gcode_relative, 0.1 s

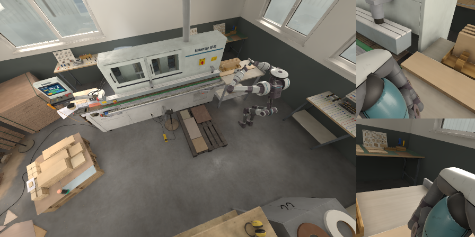R 908 -168 1016, 47 12 -87, 70 -65 29, 0, tips 29 54 100, 26 60 154, 9 55 93. L 688 289 1073, 38 -37 -85, -57 -81 10, 0, tips 29 -54 100, 26 -59 153, 9 -55 93. Base. Camera -1007 1931 2645, 53 -12 -84, -27 -96 -4

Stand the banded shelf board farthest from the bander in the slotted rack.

T1 G91 G1 X21.4 Y0.6 Z-9.9 A-3.0 B-0.2 C-0.2 S0.0
T2 G91 G1 X-0.3 Y-6.7 Z-2.7 A0.0 B-0.6 C-0.2 S0.0
